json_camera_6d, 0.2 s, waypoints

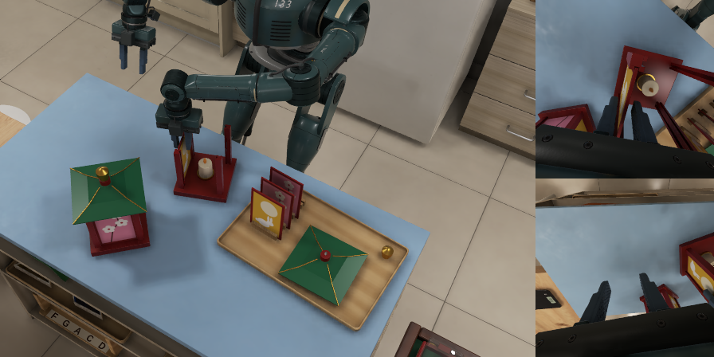R -380 -315 1685, -14 83 54, 95 27 -17, 46. L -227 -93 1589, -3 62 78, 98 15 -8, 22. Base. Camera 1355, 3 -61 -79
{"right": {"position": [-0.380, -0.315, 1.685], "rotation": [0.290, -0.484, 0.826, 0.947, 0.271, -0.174], "gripper": 0.046}, "left": {"position": [-0.227, -0.093, 1.589], "rotation": [0.170, -0.770, 0.615, 0.985, 0.153, -0.082], "gripper": 0.022}, "base": [0.000, 0.000, 0.000]}

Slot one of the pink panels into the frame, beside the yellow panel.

{"right": {"position": [-0.379, -0.315, 1.685], "rotation": [0.287, -0.487, 0.825, 0.948, 0.271, -0.170], "gripper": 0.046}, "left": {"position": [-0.223, -0.115, 1.559], "rotation": [0.163, -0.772, 0.615, 0.986, 0.147, -0.077], "gripper": 0.022}, "base": [0.000, 0.000, 0.000]}
